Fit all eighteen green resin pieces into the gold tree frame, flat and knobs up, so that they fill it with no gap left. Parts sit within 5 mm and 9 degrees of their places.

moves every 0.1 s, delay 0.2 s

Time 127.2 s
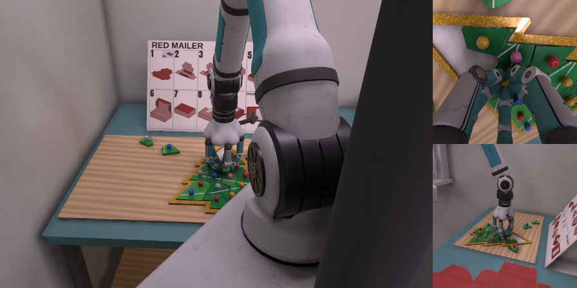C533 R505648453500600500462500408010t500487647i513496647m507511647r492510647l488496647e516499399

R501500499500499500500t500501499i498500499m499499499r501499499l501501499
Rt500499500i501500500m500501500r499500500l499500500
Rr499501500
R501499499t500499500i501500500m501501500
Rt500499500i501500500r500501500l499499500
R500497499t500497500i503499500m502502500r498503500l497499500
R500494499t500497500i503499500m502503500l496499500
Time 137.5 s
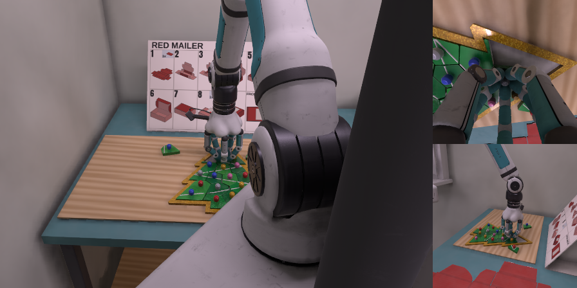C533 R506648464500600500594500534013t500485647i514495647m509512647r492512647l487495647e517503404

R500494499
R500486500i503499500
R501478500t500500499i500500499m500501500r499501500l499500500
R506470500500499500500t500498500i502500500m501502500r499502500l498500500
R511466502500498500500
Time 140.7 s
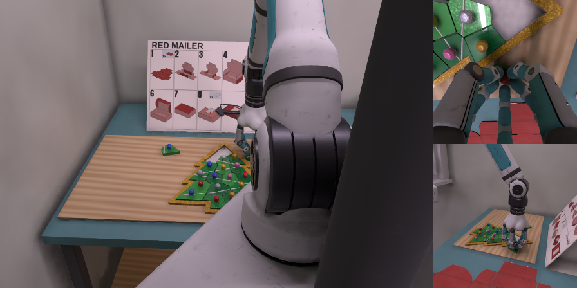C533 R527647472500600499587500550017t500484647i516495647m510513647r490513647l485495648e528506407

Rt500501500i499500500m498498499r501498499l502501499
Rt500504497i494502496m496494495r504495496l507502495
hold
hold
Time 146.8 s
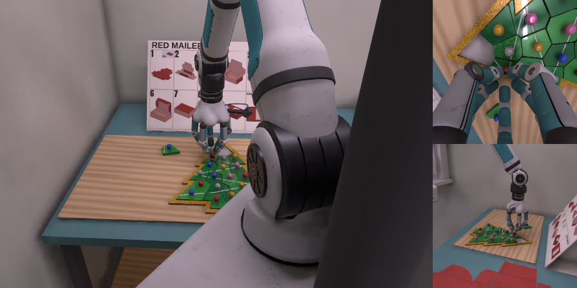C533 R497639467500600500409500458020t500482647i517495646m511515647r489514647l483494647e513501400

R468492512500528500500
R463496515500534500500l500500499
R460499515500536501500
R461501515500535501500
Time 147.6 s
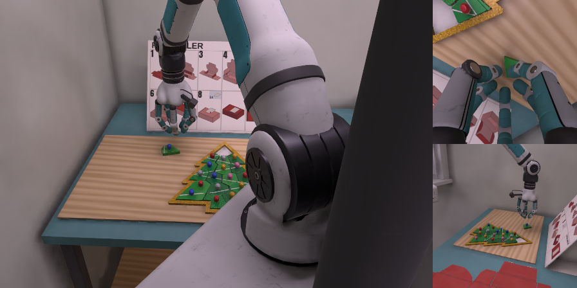C533 R471632478500600500408500538025t500480647i519494646m512517647r488516647l481494646e502507403

R493489502501506501500
hold
R501499500500500500500
hold
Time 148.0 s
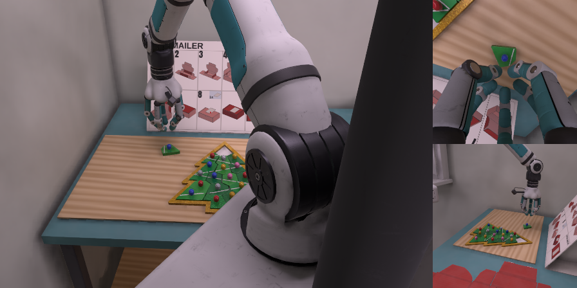C533 R464630480500600500417500556025t500480647i519494646m512517647r488516647l481494646e499509404

R501499499
hold
R501507498
R502521496
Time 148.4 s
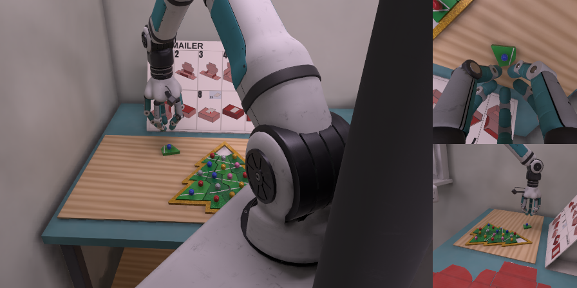C533 R464630480500600500417500556025t500480647i519494646m512517647r488516647l481494646e499509404

R502532494
R502535495
R502529497t500504500i497501500m497496499r502497500l502501500
R501519499t500505500i495501500m496495499r503496500l504501500
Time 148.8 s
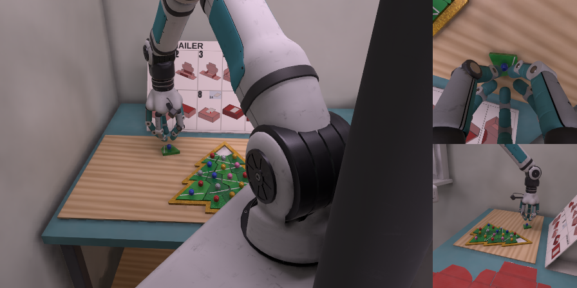C533 R464640479500600500417500556025t500480647i519494646m512517647r488516647l481494646e498513406

R501509499t500505500r503496500
Rt500505500i495501500m497496500r503496500l504501500
Rt500505500i495502500m497496500r503496500l504502500
Rt500505500i495502500m497496500r503496500l504502500
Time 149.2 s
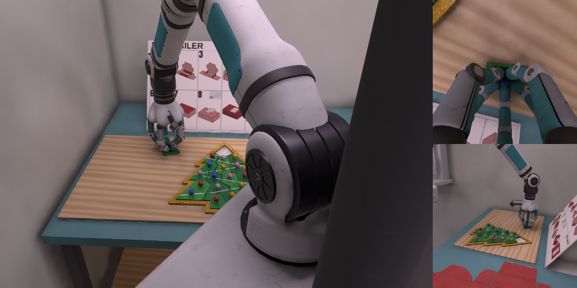C533 R465648478500600500417500556014t500485647i514495647m509512646r491512647l485495646e497517409

Rt500500499i495502500m498497500r500499500l504502500
Rt500503498i497501498m498497498r502497498l502500499
Rt500506497i494502496m496494496r505493496l505501497
Rr505493496
R500496500t500505498l505502497
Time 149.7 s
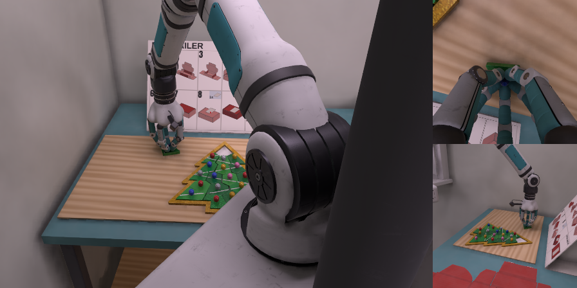C533 R465648478500600500417500556011t500487647i512496648m507511647r492511648l487496647e497517409

R500490500r504494496
R501481499500499500500
R503471499500497500500
R507471499500492500500
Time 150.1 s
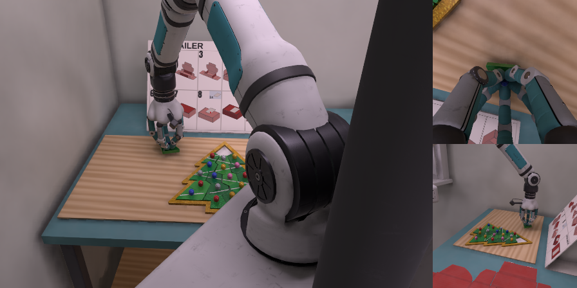C533 R465644478500600500417500556010t500488647i512496647m507510647r492511647l487496647e497515408

R514480498500484500500
R521489498500475500500
R526493498500467500500
R529494498500463500500
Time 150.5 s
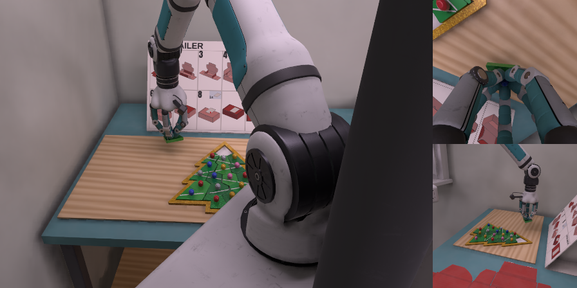C533 R469636478500600500409500541010t500488647i512496647m507510647r492511647l487496647e500510405

R531495497500462500500
R531496498500462500500
R530498498500462499500
R530499497500462499500
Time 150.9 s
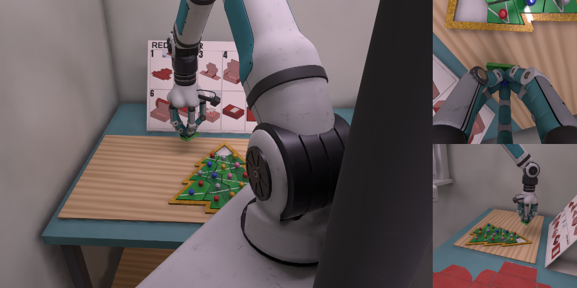C533 R481633478499600500401499487010t500488647i512496647m507510647r492511647l487496647e506506403

R531501497500462500500
R531503497500462500500
R530504498500462499500
R527505498500465499500
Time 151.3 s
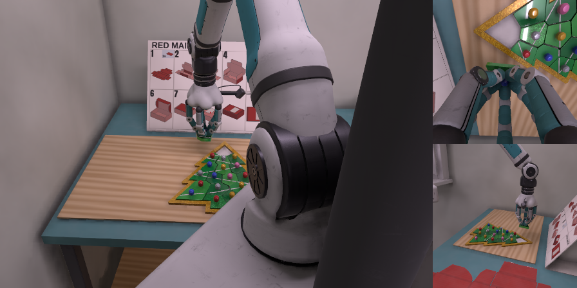C533 R496634477500600500428500431010t500488647i512496647m507510647r492511647l487496647e513503403

R523506498500471500500
R516511498500479500500
R509518498500489500500
R503518498501496500500
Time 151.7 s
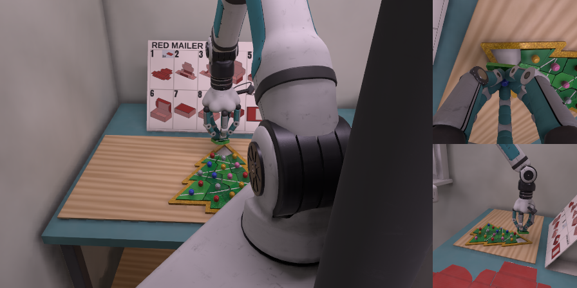C533 R505637476500600500461500408010t500488647i512496647m507510647r492511647l487496647e517503404

R501509498
R501501499
R501498499500500500500
hold
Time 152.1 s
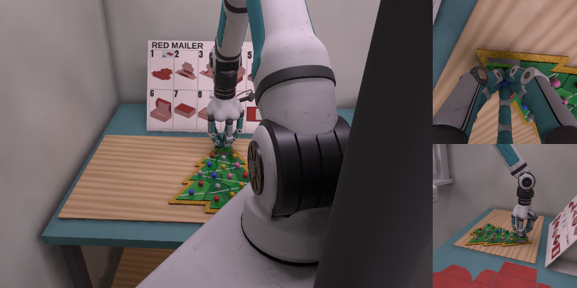C533 R507643476500600500467500406010t500488647i512496647m507510647r492511647l487496647e518506406

R500499499
R500501499500499500500
R501504500500498500500
R501507500500498500500
R501508499
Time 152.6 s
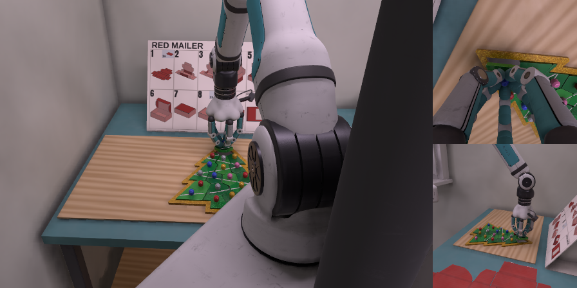C533 R507643476500600500468500405010t500488647i512496647m507510647r492511647l487496647e517506407

R500507499
R500505499
R500503499
R500501499
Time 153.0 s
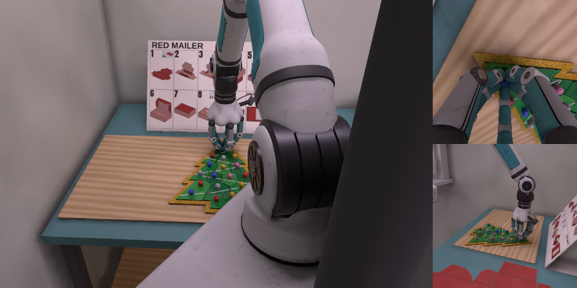C533 R507647476500600500469500405010t500488647i512496647m507510647r492511647l487496647e517508408

R500500499
hold
hold
R501499499500499500500t500502498i497501498m498498498r502497498l503501498
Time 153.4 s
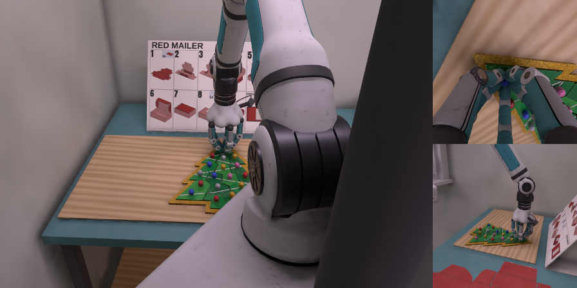C533 R507648476500600500469500405010t500488647i512496647m507510647r492511647l487496647e517509409

Rt500501500i499500500m500499500r500500501l501500500
Rt500499500i501500500m500501500r500501500l499500500
Rm501501500r500501500
Rt500499500i501500500r499501499l499500500
R500499499t500498500i501499500m501501500l499499500
R500497499t500494500i505498500m503504500r497504500l495498500
R500494499t500496500m502503500r498503500l496499500
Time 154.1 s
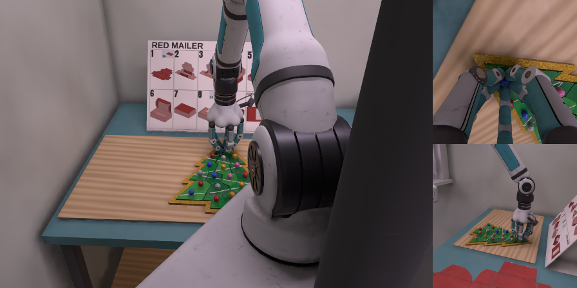C533 R507648476500600500470500405013t500486647i513496647m508512647r491513647l485495647e517509409

R500487499r499502500l497499500
R500479499i501500500l500501500
R501471497t500497500i503499500m502503500r498502500l498499500
R501465495t500494499i506498499m504505499r496505499l494498499
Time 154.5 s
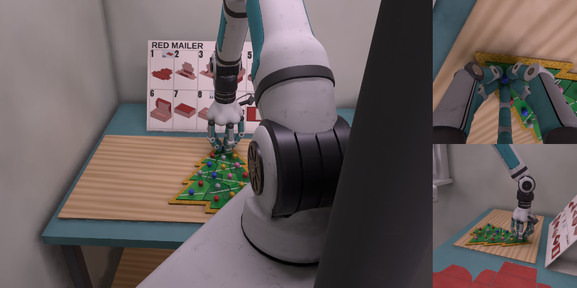C533 R507644476500600500470500405021t500482647i517494647m510515647r489515647l482494647e518506407

R502458490t500491500i509497500m506508500r494507500l491497500
R502453486t500489500i511497500m507509500r493509500l489496500
R503456480t500489500i512496500m507510500r493510500l488496501
R504463476t500488499i512496500m507510500r493510500l488496500
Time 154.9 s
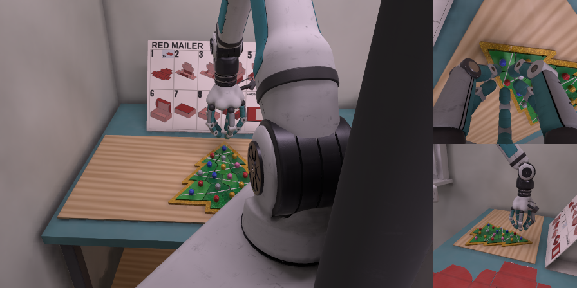C533 R507628474500600500470500405034t500475647i523492646m514520647r485520647l476492646e519496396

R504473473t500489500i512496500m507510500r493510500l488496500
R504480472t500491500i509497500m506508500r494508500
R504488474
R503494479
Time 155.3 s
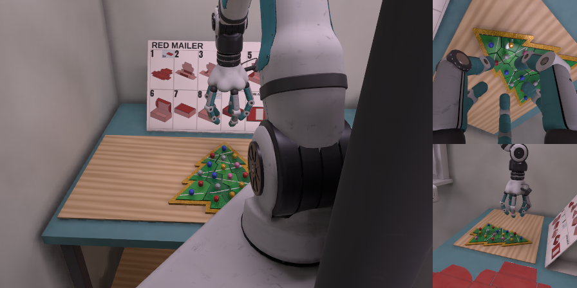C533 R509615465500600501470500405058t500462647i535488647m521530647r478530647l464488647e521489386

R502498488
hold
hold
hold
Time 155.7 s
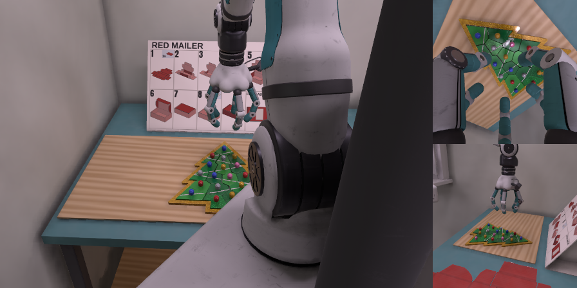C533 R510612456500600500470500405070t500457647i540487646m525535647r475535647l459487647e522485378

hold
hold
hold
hold
